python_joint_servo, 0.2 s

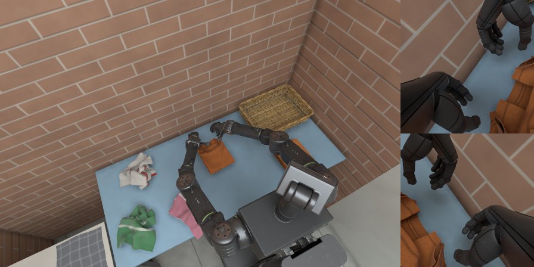R joints 66 11 -87 44 56 -33 26, 697 -59 51, 7 3 -100, 94 34 8, 27, tips 12 20 104, 18 59 105, 4 59 105, -10 59 102, -23 61 92. L joints 65 12 -84 44 58 -34 22, 697 72 51, 6 -2 -100, -94 35 -6, 26, tips 13 -20 104, 18 -58 105, 3 -59 105, -11 -59 102, -24 -60 92. Torso joints 778. Base. Camera -11 277 1328, 50 -17 -85, -42 -90 -7
right.servo_j([1.152, 0.192, -1.511, 0.762, 0.981, -0.575, 0.461])
right.gripper.move(0.027)
right.move_thumb(0.012, 0.020, 0.104)
right.move_index(0.018, 0.059, 0.105)
right.move_middle(0.004, 0.059, 0.105)
right.move_ring(-0.010, 0.059, 0.102)
right.move_little(-0.023, 0.061, 0.092)
left.servo_j([1.139, 0.213, -1.467, 0.760, 1.005, -0.592, 0.381])
left.gripper.move(0.026)
left.move_thumb(0.013, -0.020, 0.104)
left.move_index(0.018, -0.058, 0.105)
left.move_middle(0.003, -0.059, 0.105)
left.move_ring(-0.011, -0.059, 0.102)
left.move_little(-0.024, -0.060, 0.092)
torso.move(0.778)
base.move(0.000, 0.000, 0.000)

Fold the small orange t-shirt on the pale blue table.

right.servo_j([1.173, 0.227, -1.506, 0.830, 0.965, -0.611, 0.491])
right.move_thumb(0.013, 0.019, 0.104)
left.servo_j([1.158, 0.243, -1.458, 0.817, 1.000, -0.620, 0.399])
